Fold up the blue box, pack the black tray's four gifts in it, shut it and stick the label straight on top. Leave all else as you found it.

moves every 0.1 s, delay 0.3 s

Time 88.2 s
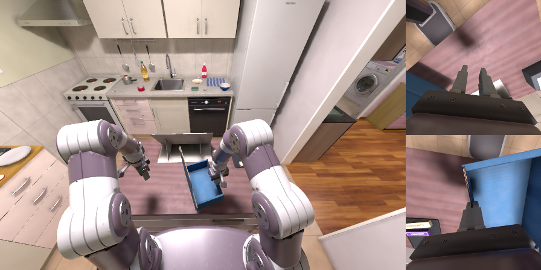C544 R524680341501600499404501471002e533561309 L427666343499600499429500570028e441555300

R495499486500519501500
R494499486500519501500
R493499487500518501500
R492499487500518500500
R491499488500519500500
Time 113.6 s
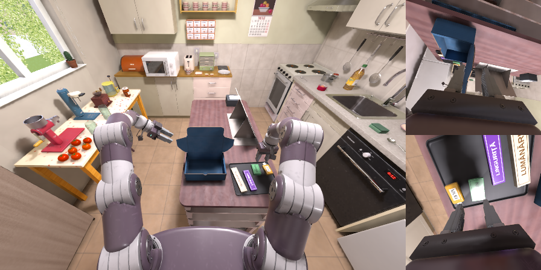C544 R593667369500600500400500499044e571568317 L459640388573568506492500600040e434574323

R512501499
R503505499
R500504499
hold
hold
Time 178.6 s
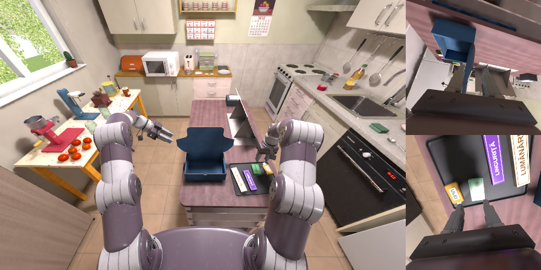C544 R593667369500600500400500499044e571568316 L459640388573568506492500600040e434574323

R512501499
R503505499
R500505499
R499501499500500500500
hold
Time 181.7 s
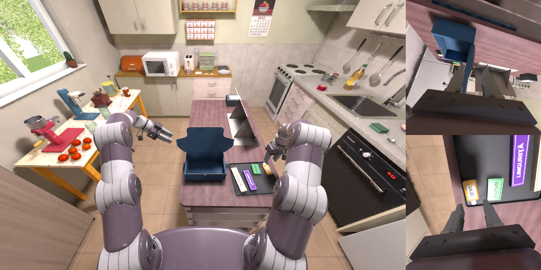C544 R604667368501600501401501489044e578570316 L459640388573568506492500600040e434574323

R473496499500506500500
R469495499499508501500
R471495499499507501500
R477497499499505501500
R487502499499503500500
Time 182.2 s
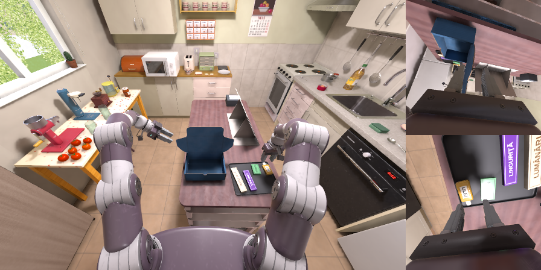C544 R598667369501600501400501494044e574568316 L459640388573568506492500600040e434574323

R496506499
hold
R500501499501500501500
hold
hold
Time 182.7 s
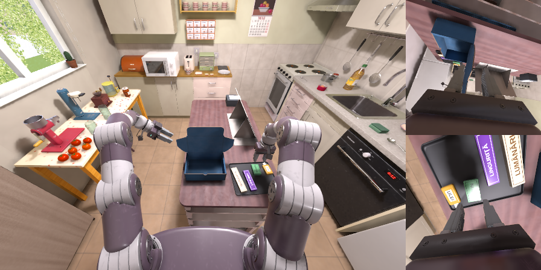C544 R588667369501600499400501503044e569567317 L459640388573568506492500600040e434574324

R508498499500498500500
R517497499500496499500
R526496499501494499500
R531495499501493500500
R529495499501493500500
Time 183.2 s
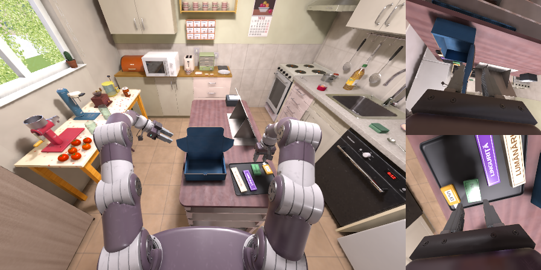C544 R589667369500600500400500502044e570567316 L459640388573568506492500600040e434574324

R522497499501495499500
R512501499
R504505500500499499500
hold
R499501499
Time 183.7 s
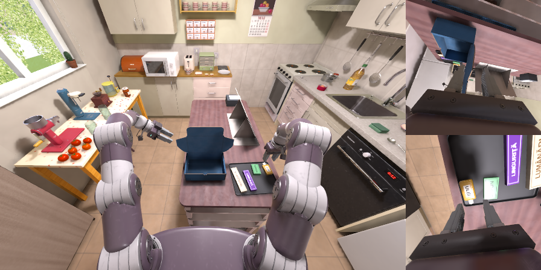C544 R603666369500600501400500491044e577569315 L459640388573568506492500600040e434574323

hold
hold
R492498499500502500500
R483497499500504501500
R473496499500506501500
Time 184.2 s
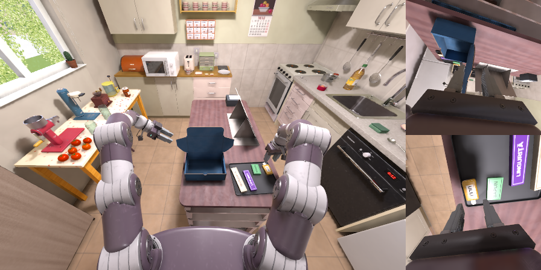C544 R604667369501600501401501490044e578571316 L459640388573568506492500600040e434574323

R469495499499507500500
R471496498499506500500
R477497499499505501500
R488501499
R497505499500501501500
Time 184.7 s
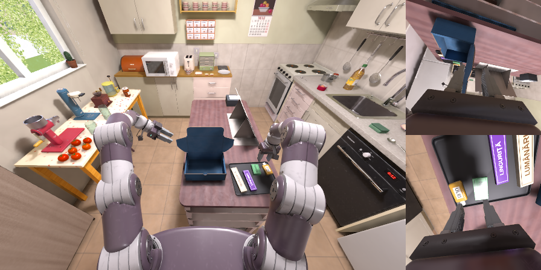C544 R592666369501600500400501499044e572568316 L459640388573568506492500600040e434574323

R500505499
hold
hold
hold
R508498498500498500500
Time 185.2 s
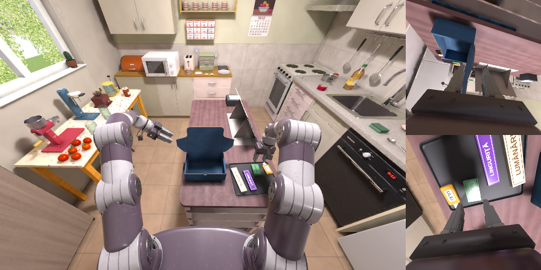C544 R588667369500600500400500502044e569567316 L459640388573568506492500600040e434574323

R517497498501496499500
R526496499501494499500
R531495499501493499500
R529496498501493500500
R523497499501494500500
R512501499
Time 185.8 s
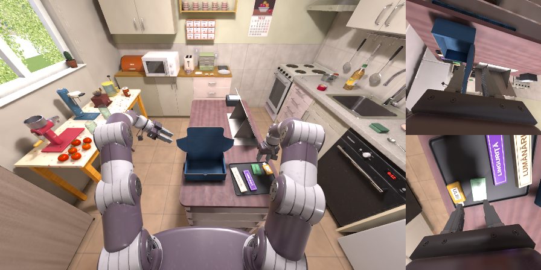C544 R594667369500600500400500497044e573568316 L459640388573568506492500600040e434574323

R503505499
R500504499500500499500
hold
hold
hold
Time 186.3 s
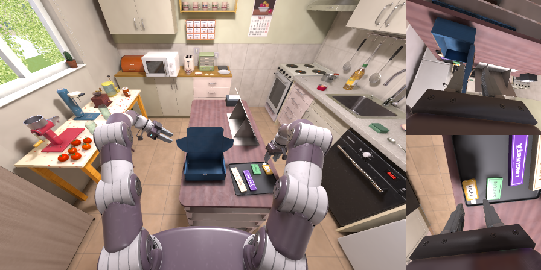C544 R604667369500600501401500489044e578570316 L459640388573568506492500600040e434574324

R491498498500502500500
R482497499500504500500
R474496499499506500500
R469495499499508501500
R471496499499507501500
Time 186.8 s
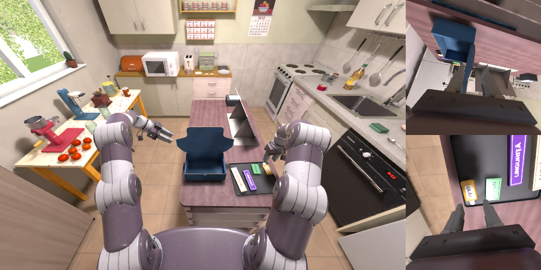C544 R602667368501600501400501491044e577570316 L459640388573568506492500600040e434574323

R478497500500505501500
R488501499500503501500
R496505499
R500505499
hold
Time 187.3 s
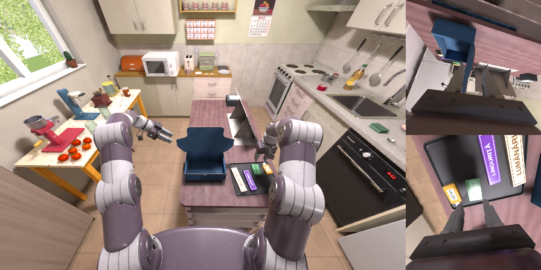C544 R589666369500600500400500502044e570567316 L459640388573568506492500600040e434574323

hold
hold
R508498498500498500500
R517497499501496499500
R526496499501494499500
R530495499501492500500
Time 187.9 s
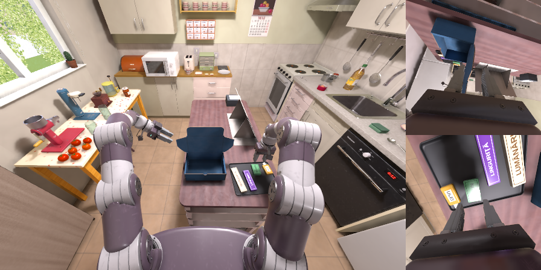C544 R588667369500600500400500503044e570568316 L459640388573568506492500600040e434574323

R528496499501493500500
R522497499501495499500
R512501499500497499500
R504505499
R500504499
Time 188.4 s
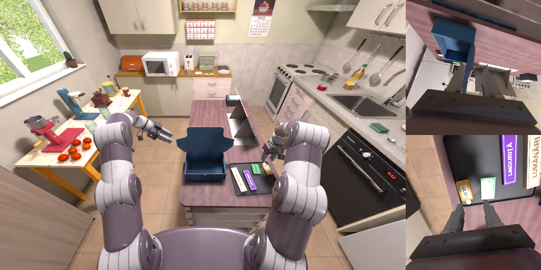C544 R601666369500600501400500492044e576569315 L459640388573568506492500600040e434574323

hold
hold
hold
R492498499500502500500
R483497499500504500500
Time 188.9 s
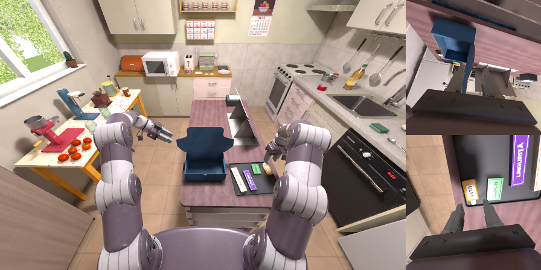C544 R604667369501600501401501489044e578571316 L459640388573568506492500600040e434574323

R473496499500506500500
R468495499499508501500
R471495499499507501500
R477497499499505501500
R487502499500503501500
